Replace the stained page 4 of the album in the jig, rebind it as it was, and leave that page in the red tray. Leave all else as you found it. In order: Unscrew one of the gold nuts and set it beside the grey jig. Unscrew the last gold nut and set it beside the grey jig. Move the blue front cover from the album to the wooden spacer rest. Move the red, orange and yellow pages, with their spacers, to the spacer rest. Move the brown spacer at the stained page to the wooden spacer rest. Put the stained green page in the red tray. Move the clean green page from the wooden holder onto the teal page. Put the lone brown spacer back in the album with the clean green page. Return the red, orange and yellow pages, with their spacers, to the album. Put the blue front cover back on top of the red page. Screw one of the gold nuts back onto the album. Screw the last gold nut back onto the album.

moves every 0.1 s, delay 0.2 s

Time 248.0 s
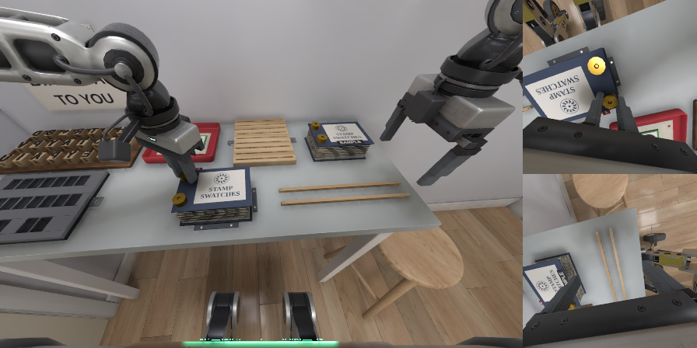C549 R564555308500600500506500400110e617507259 L457569309500600500423500564023e391502282 E500549

L499500500500555500500
L499500500500555500500
L499500500500554500500e499504501
L499500500500554500500
L500500500500555500500
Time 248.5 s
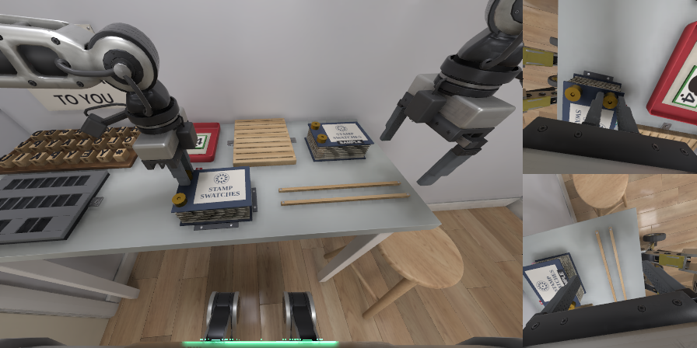C549 R564555308500600500506500400110e617507259 L457569309500600500515500599023e390505283 E500549

L500500500500555500500e499505501
L499500500500554500500
L499500500500554500500
L500500500500555500500e499505501
L500500500500555500500
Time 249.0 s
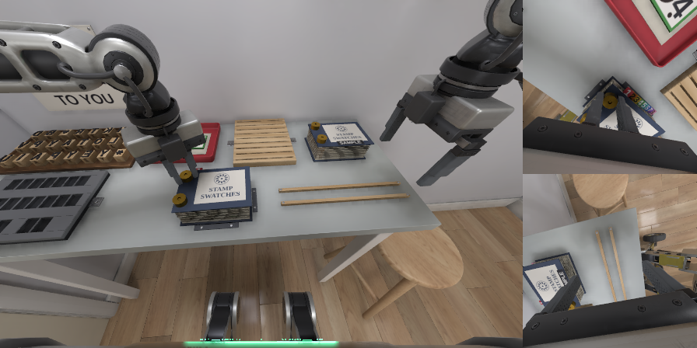C549 R564556308500600500506500400110e617507259 L457569309500600500592500539023e389508284 E500549

L500500500500555500500e500503501
L500500500500554500500
L500500500500554500500
L500500500500551500510e500505501
L500500500500532500508
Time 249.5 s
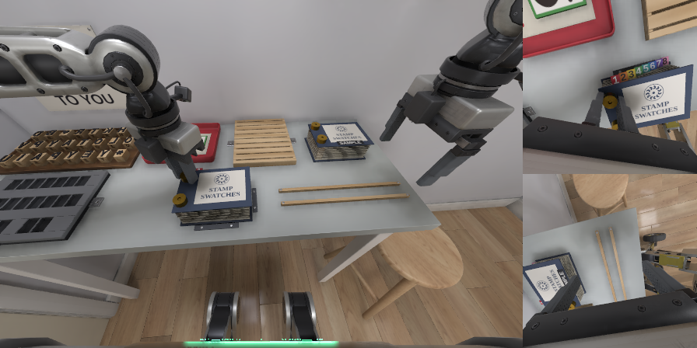C549 R564556308500600500506500400110e617507259 L457569309500600500581500441023e389511284 E500549

L500501500500511500500
L500501500500502500500
L500500500
hold
hold
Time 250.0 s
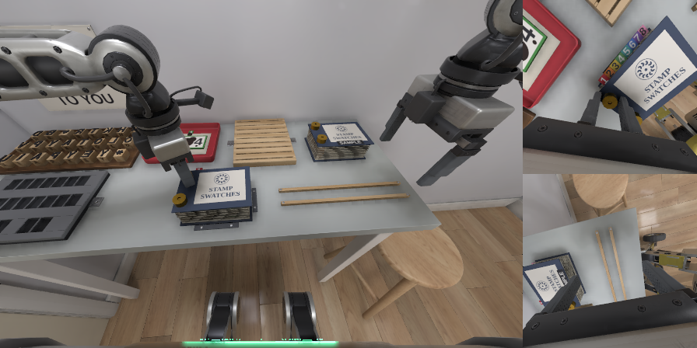C549 R564556308500600500506500400110e617507259 L457569309500600500552500414031e389512284 E500549

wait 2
L500500500500477500500
L500500500500454500500e501494499
L500500500500446500500
L500499500500446500500
L500500500500446500500e501494499
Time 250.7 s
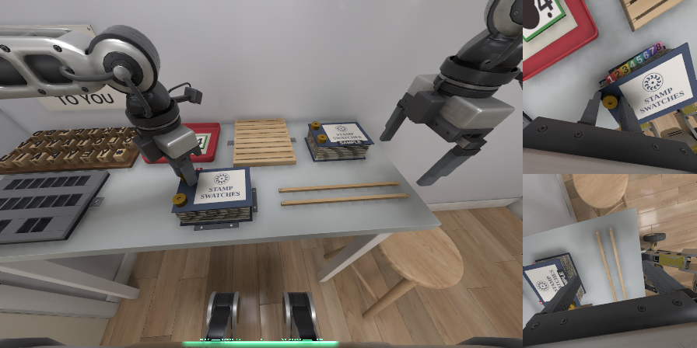C549 R564556308500600500506500400110e617507259 L457569309500600500593500463031e389510284 E500549

L500500500500445500500
L500500500500445500500
L500500500500446500500e501494499
L500500500500446500500
L500500500500445500500
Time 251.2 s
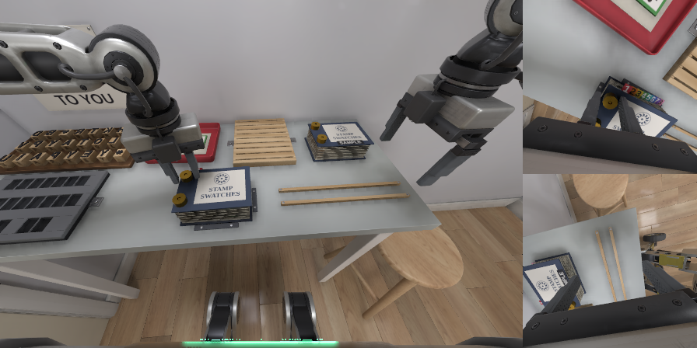C549 R564556308500600500506500400110e617507259 L457569309500600500580500560031e390507284 E500549

L500500500500445500500e500494498
L500499500501446500500
L500499500501446500500
L500500500500445500500e502494499
L500500500500445500500
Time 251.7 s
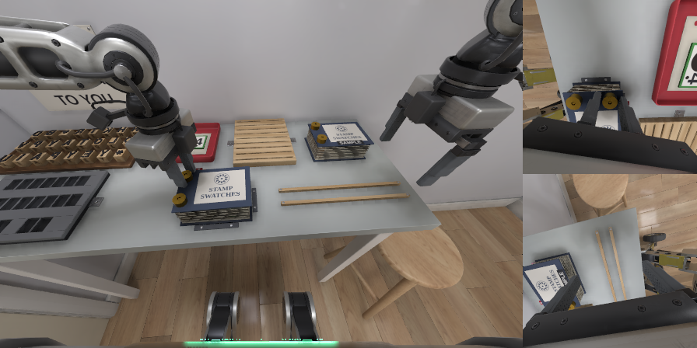C549 R564556308500600500506500400110e617507260 L456569309500600501500499600031e390505283 E500549

L500500500500446500500e502492498
L500500500500446500500
L500500500500445500500
L500500500500445500500e502492498
L500500500500446500500
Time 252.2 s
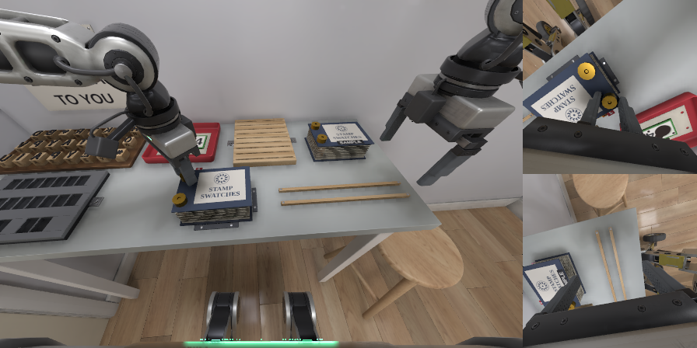C549 R564556308500600500506500400110e617507259 L456569309500600500414500551031e391501282 E500549

L501499500501446500500
L500500500500446500500
L500500500500446500500e503490498
L500500500500445500500
L500499500500445500500
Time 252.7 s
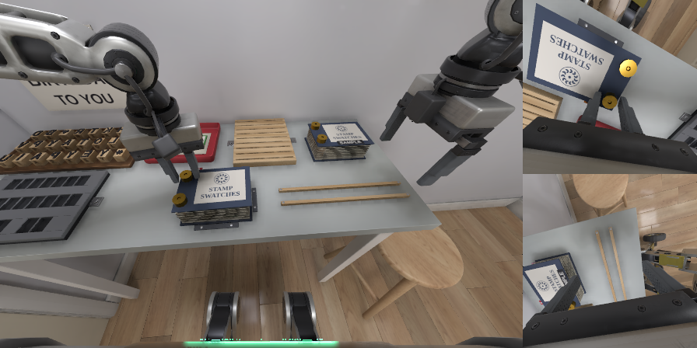C549 R564556308500600500506500400110e617507259 L457569309500600500412500453031e392497281 E500549

L500500500500446500500e504491497
L500500500500446500500
L500500500500449500500
L500500500500468500500
L500500500500489500500
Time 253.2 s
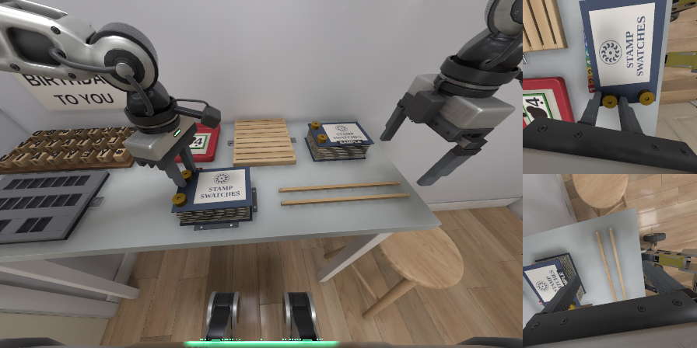C549 R564555308500600500506500400110e617507259 L457569309500600500492500400031e394492280 E500549

hold
L500500500500500500481
hold
hold
hold
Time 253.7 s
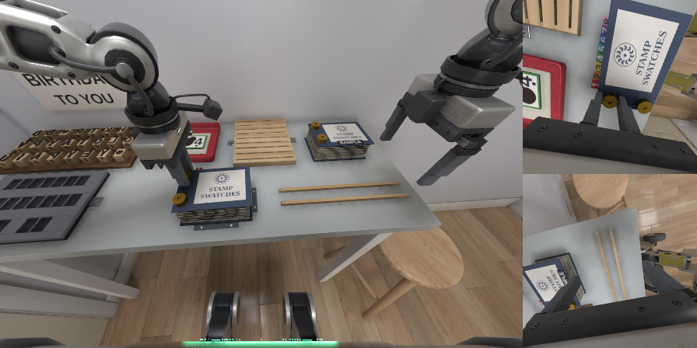C549 R564555308500600500506500400110e617507259 L457569309500600500503500400023e395491280 E500549

L500500500500504500500
L500500500500523500500
L500500500500543500500e498505502
L500500500500553500500
L500500500500555500500
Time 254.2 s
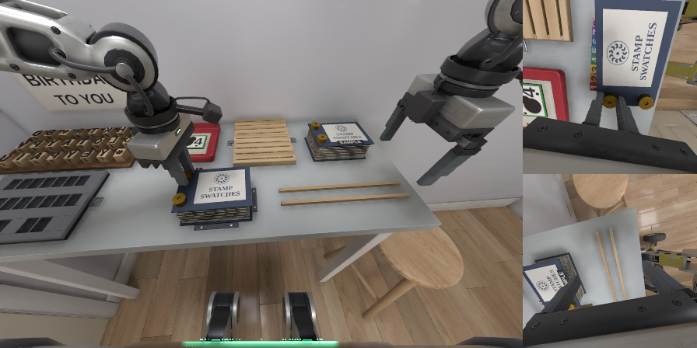C549 R564556308500600500506500400110e617507259 L457569309500600500470500405023e394493280 E500549

L500500500500554500500
L500500500500554500500
L500500500500555500500e498506501
L500500500500555500500
L500500500500554500500
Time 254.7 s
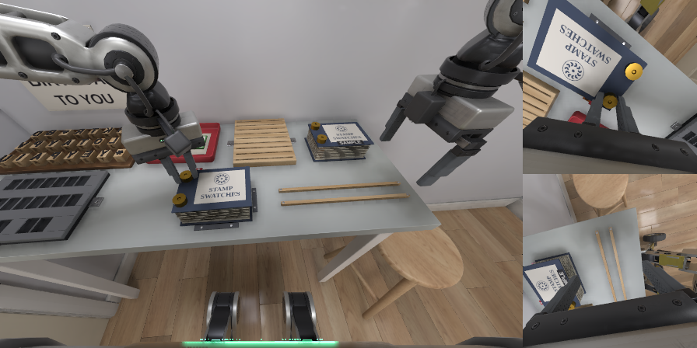C549 R564556308500600500506500400110e617507259 L457569309500600500401500487023e392498281 E500549

L500500500500554500500
L500500500500555500500e498505501
L500500500500555500500
L500500500500554500500
L500500500500554500500
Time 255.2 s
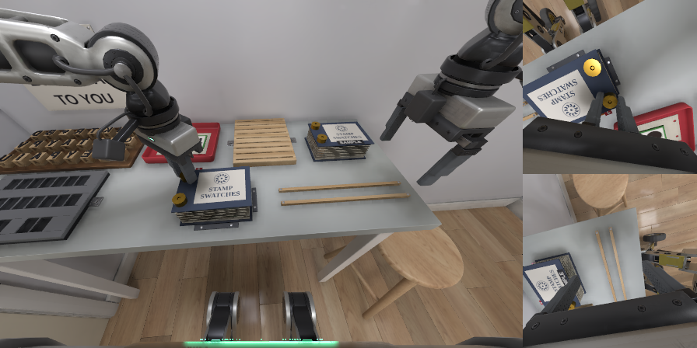C549 R564555308500600500506500400110e617507259 L457569309500600500430500572023e391502282 E500549

L500500500500555500500e499504501
L500500500500555500500
L500500500500554500500
L500500500500554500500e498505501
L500500500500555500500
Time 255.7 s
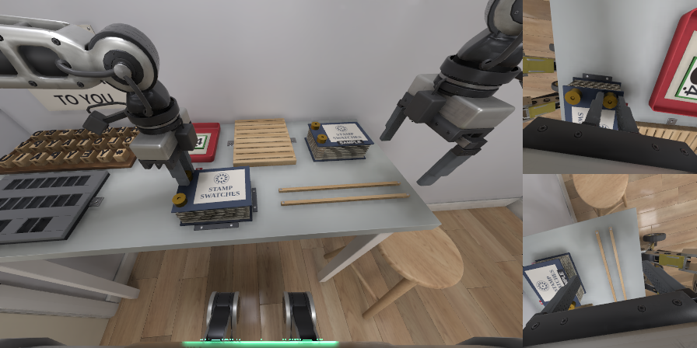C549 R564556308500600500506500400110e617507259 L457569309500600500525500597023e390505283 E500549

L500500500500555500500
L499501499500555500500e499505500
L500501499500555500500
L500501499500556500500
L499500499499556501500e500504502
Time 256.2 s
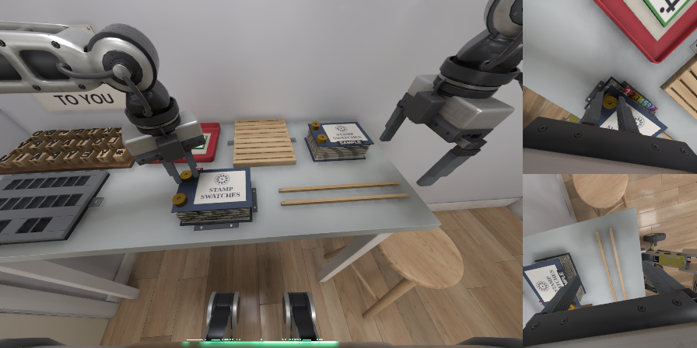C549 R564556308500600500506500400110e617507259 L457569309500600500598499519024e389508284 E500549

L499500499500556501500
L499500500500556500500
L499501500500555500500e501503501
L500501500500552500510
L500500500500533500507
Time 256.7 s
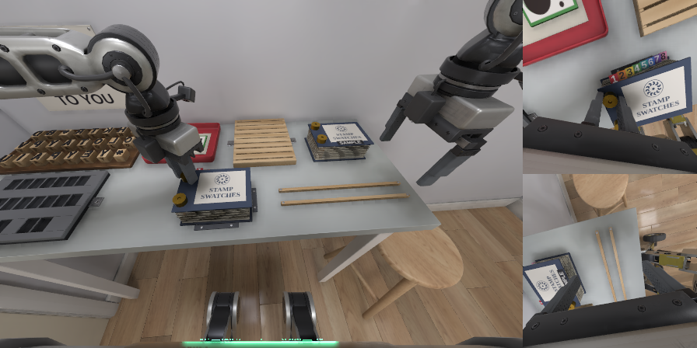C549 R564556308500600500506500400110e617507259 L457569309500600500568500426027e389511284 E500549

L500500501500512500500
hold
L500500500
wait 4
L500488500
L499476500500499500503
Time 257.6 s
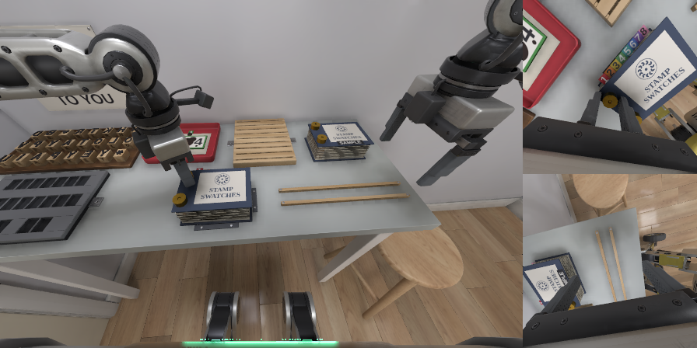C549 R564556308500600500506500400110e617507259 L457569309500600500552500415032e389512284 E500549

L496471497500492500500
L491474494500483500506
L484480490500472500500e489490483
L479487487500463501506e485493479
L477491487500459500500e484497477
